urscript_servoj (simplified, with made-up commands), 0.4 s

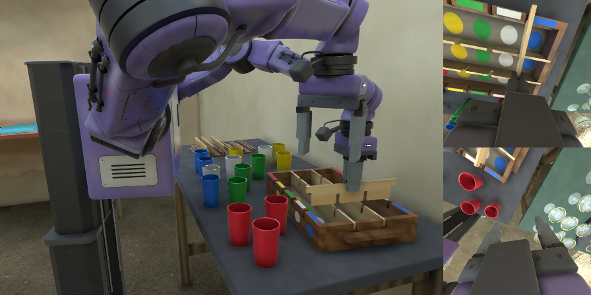R joints 153 63 47 121 -24 -112 36, 400 -263 248, 0 0 -100, 74 -67 0, 75. L joints 122 -19 39 58 -3 -79 75, 535 -93 113, 0 0 -100, 9 -100 0, 4. Torso joints 690. Base. Camera 183 -761 384, 7 97 -24, 100 -8 -3
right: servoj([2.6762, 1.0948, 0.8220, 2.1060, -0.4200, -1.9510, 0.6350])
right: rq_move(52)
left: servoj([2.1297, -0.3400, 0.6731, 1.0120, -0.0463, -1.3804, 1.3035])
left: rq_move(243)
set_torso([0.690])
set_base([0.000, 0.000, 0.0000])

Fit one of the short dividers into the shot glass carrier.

right: servoj([2.6773, 1.0931, 0.8226, 2.1042, -0.4172, -1.9525, 0.6352])
left: servoj([2.0526, -0.3179, 0.7082, 1.0216, -0.1662, -1.3341, 1.3302])
left: rq_move(254)
set_base([0.000, 0.000, 0.0002])
